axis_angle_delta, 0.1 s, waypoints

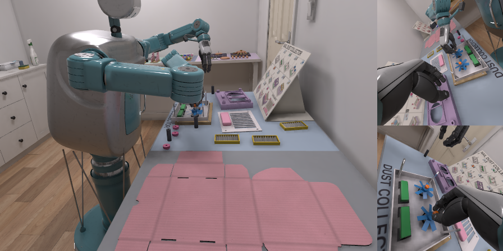R 393 98 68, 0 0 -100, 71 71 0, 6, tips 15 35 124, 24 55 126, 7 56 125. L 431 335 167, 0 0 -100, -34 94 0, 22, tips 15 -28 125, 24 -66 126, 7 -66 125. Base. Camera 513 -970 418, -13 91 -39, 99 11 -6

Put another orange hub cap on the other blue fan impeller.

right position: -0.2 0.0 -1.0; gripper: 0.0; thumb: 0.2 0.5 -0.1; index: -0.2 -0.5 -0.2; middle: 0.0 -0.2 -0.1
left position: 0.0 0.0 0.0; gripper: 2.2; thumb: 0.0 0.0 0.0; index: 0.0 0.0 0.0; middle: 0.0 0.0 0.0
base: 0.0 0.0 0.0
